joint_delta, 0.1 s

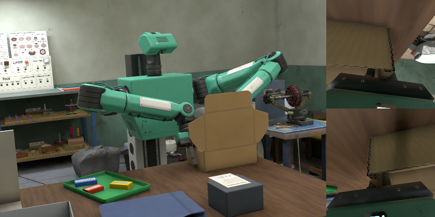R joints 102 28 -108 115 -118 76 -82, 581 -69 28, 52 -3 -85, 6 100 1, 9. L joints 114 36 -124 119 60 -62 88, 597 157 27, 56 2 -83, 8 99 7, 24. Torso joints 475. Base. Camera 2002 -818 472, -91 40 -14, 41 91 -6

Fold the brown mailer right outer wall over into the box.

R486496477510425494536491 L490498493500469500518500 T498 B500500500
